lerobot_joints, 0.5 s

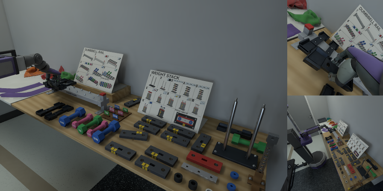R joints -10 88 38 -9 -52 16, 672 102 143, 0 0 -100, 100 -4 0, 28, tips 15 24 122, 24 68 123, 7 68 123, -8 29 64, -17 31 57. Torso joints 621. Base. Camera -146 -1029 630, 81 42 -41, 47 -88 2
{"j1.pos": -10.0, "j2.pos": 88.1, "j3.pos": 38.1, "j4.pos": -9.2, "j5.pos": -52.0, "j6.pos": 15.9, "grip.pos": 31, "thumb_x.pos": 15.2, "thumb_y.pos": 24.2, "thumb_z.pos": 121.7, "index_x.pos": 24.2, "index_y.pos": 67.6, "index_z.pos": 122.8, "middle_x.pos": 7.1, "middle_y.pos": 67.8, "middle_z.pos": 123.0, "ring_x.pos": -7.9, "ring_y.pos": 28.8, "ring_z.pos": 64.1, "little_x.pos": -17.1, "little_y.pos": 31.2, "little_z.pos": 56.7, "t1.pos": 621.3, "forward.pos": 0.0, "left.pos": 0.0, "turn_left.pos": 0.0}

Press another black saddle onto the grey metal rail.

{"j1.pos": -10.6, "j2.pos": 88.2, "j3.pos": 94.0, "j4.pos": -30.6, "j5.pos": -66.1, "j6.pos": 57.6, "grip.pos": 15, "thumb_x.pos": 17.2, "thumb_y.pos": 48.3, "thumb_z.pos": 113.5, "index_x.pos": 22.5, "index_y.pos": 55.5, "index_z.pos": 119.9, "middle_x.pos": 6.1, "middle_y.pos": 55.2, "middle_z.pos": 118.6, "ring_x.pos": -8.1, "ring_y.pos": 29.1, "ring_z.pos": 62.8, "little_x.pos": -16.5, "little_y.pos": 31.2, "little_z.pos": 57.4, "t1.pos": 621.3, "forward.pos": 0.0, "left.pos": 0.1, "turn_left.pos": 0.0}
